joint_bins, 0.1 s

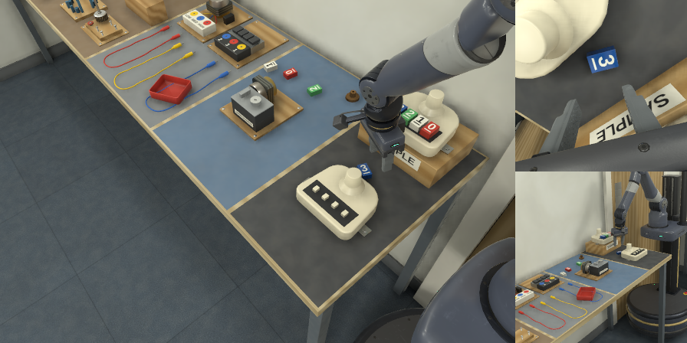R joints 9 42 99 -14 42 -66, 452 -98 68, -6 -15 -99, 92 -39 0, 50. Torso joints 545. Base. Camera 136 463 790, 51 -35 -78, -63 -77 -6

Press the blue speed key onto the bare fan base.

131 131 127 144 123 115 116 128 128 128 128
